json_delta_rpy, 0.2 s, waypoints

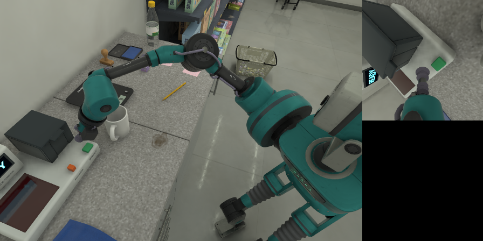R 632 -370 103, 50 -16 -85, -87 -8 -49, 40. Camera 558 69 627, -33 -56 -76, -90 44 7

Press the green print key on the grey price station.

{"arm": {"position": {"x": 7.9, "y": -1.7, "z": -15.0}, "rotation": {"roll": 0.0, "pitch": -0.5, "yaw": 0.1}}}
